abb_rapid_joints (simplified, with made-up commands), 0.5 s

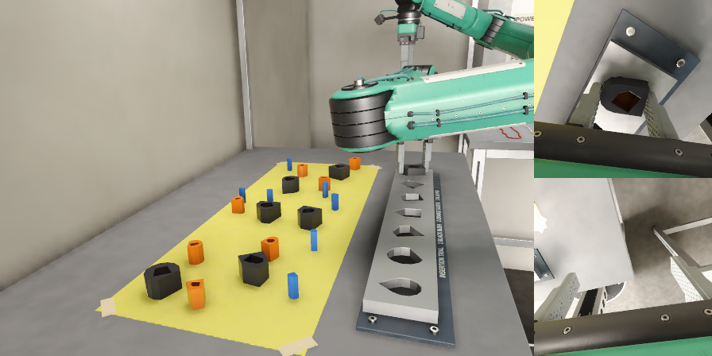R joints 116 65 -89 112 -70 108 -129, 480 -346 266, 0 0 -100, 0 -100 0, 110. L joints 82 19 -86 119 83 -95 34, 413 -8 39, 0 0 -100, -91 -41 0, 50. Torso joints 565. Base. Camera 309 1012 326, 43 -86 -29, -90 -43 -5
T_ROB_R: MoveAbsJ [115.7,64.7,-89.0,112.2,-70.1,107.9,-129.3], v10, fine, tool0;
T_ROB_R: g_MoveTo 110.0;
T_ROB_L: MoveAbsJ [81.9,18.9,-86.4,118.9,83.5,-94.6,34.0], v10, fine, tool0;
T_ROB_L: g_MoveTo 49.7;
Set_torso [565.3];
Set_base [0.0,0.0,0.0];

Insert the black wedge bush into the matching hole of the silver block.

T_ROB_R: MoveAbsJ [115.7,64.8,-89.0,112.2,-70.1,107.9,-129.3], v10, fine, tool0;
T_ROB_L: MoveAbsJ [83.5,18.9,-86.0,118.8,85.3,-94.8,33.3], v30, fine, tool0;
T_ROB_L: g_MoveTo 59.7;
Set_base [-0.1,-0.1,0.0];
